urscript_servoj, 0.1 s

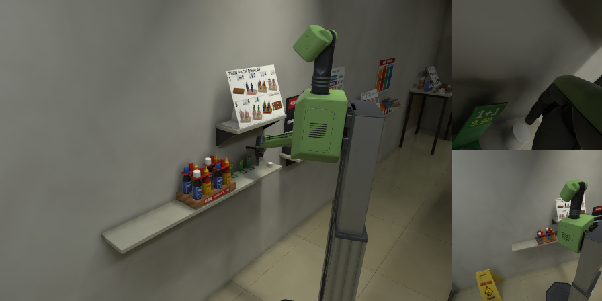R joints -1 50 60 -52 83, 361 -704 50, 2 -24 -97, 19 -95 24, 32, tips 15 14 124, 15 79 125, 6 44 74, -10 40 66. Torso joints 822. Base. Camera 81 1209 844, 23 -91 -36, -97 -25 2
servoj([-0.0262, 0.8811, 1.0477, -0.9001, 1.4563])
rq_move(169)
set_thumb([0.015, 0.014, 0.124])
set_index([0.015, 0.079, 0.125])
set_middle([0.006, 0.044, 0.074])
set_ring([-0.010, 0.040, 0.066])
set_torso([0.822])
set_base([0.000, 0.000, 0.0000])

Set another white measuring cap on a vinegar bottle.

servoj([0.0513, 0.8721, 0.9026, -0.8175, 1.4834])
set_ring([-0.010, 0.040, 0.065])
set_base([0.000, 0.000, 0.0004])
